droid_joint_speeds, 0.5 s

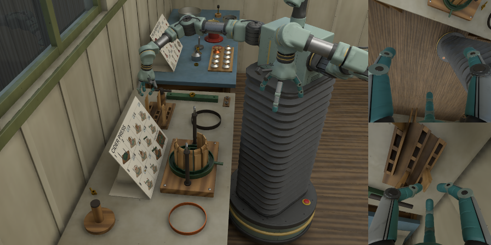R joints 88 69 -108 72 -113 78 -150, 488 -586 881, 8 -9 -99, 67 -73 12, 35, tips 0 -26 146, 22 13 146, -22 13 146. L joints 127 47 -96 111 -103 126 -69, 399 230 1211, 0 0 -100, 0 -100 0, 142, tips 0 82 147, 71 -41 147, -71 -41 147. Torso joints 396. Base. Camera 1344 901 1926, -48 -64 -60, -79 62 -2

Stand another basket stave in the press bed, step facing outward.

[-0.11, -0.04, 0.02, -0.05, 0.04, -0.11, 0.04, 0.82, 0.000, 0.010, 0.000, -0.008, -0.005, 0.000, 0.005, -0.004, 0.000, 0.00, 0.00, 0.00, 0.00, 0.00, 0.00, 0.00, 0.00, 0.000, 0.000, 0.000, 0.000, 0.000, 0.000, 0.000, 0.000, 0.000, 0.000, 0.000, 0.000, 0.000]
